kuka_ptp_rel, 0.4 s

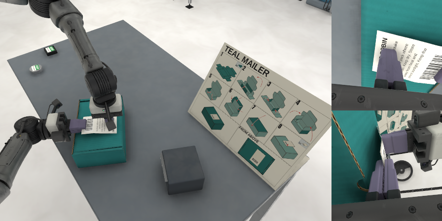R joints 21 12 -82 88 -68 -84 11, 428 7 95, 99 -10 0, 0 0 100, 0. L joints 76 8 -113 75 82 -63 -24, 520 -2 98, 0 0 -100, -99 10 0, 0. Torso joints 571. Base. Camera 575 -587 751, 16 66 -73, 97 -23 0

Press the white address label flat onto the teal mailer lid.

R: PTP_REL {A1 -0.03, A2 0.03, A3 -0.03, A4 0.05, A5 -0.01, A6 -0.04, A7 -0.02}
R: GRIP(0.5)
L: PTP_REL {A1 -0.69, A2 -0.31, A3 -0.07, A4 -0.81, A5 -0.31, A6 0.34, A7 -0.25}
L: GRIP(0.5)
